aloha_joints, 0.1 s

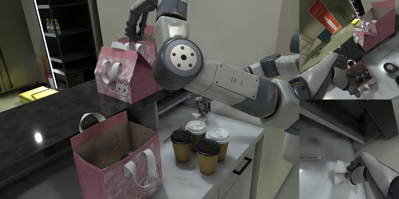R joints 72 36 -98 68 -141 64 -95, 574 -279 56, -3 -12 -99, 83 -56 4, 0, tips 14 36 124, 20 50 125, 3 48 126, -13 47 121, -27 49 109. L joints 120 42 -59 85 81 -115 39, 435 204 547, 0 0 -100, -100 0 0, 96, tips 15 12 123, 21 -106 124, 4 -106 125, -13 -107 122, -28 -104 102. Torso joints 624. Camera -41 711 672, 65 -64 -41, -73 -68 -8
[2.087, 0.735, -1.029, 1.479, 1.420, -2.011, 0.685, 1.00, 0.015, 0.012, 0.123, 0.021, -0.106, 0.124, 0.004, -0.106, 0.125, -0.013, -0.107, 0.122, -0.028, -0.104, 0.102, 1.250, 0.635, -1.705, 1.193, -2.465, 1.125, -1.656, 0.00, 0.014, 0.036, 0.124, 0.020, 0.050, 0.125, 0.003, 0.048, 0.126, -0.013, 0.047, 0.121, -0.027, 0.049, 0.109, 0.624]

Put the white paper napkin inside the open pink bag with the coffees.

[2.086, 0.735, -1.029, 1.481, 1.420, -2.011, 0.685, 1.00, 0.015, 0.012, 0.123, 0.021, -0.106, 0.124, 0.004, -0.106, 0.125, -0.013, -0.107, 0.122, -0.028, -0.104, 0.102, 1.312, 0.632, -1.700, 1.318, -2.468, 1.229, -1.645, 0.00, 0.017, 0.053, 0.118, 0.020, 0.040, 0.121, 0.004, 0.042, 0.123, -0.012, 0.047, 0.121, -0.027, 0.049, 0.109, 0.624]
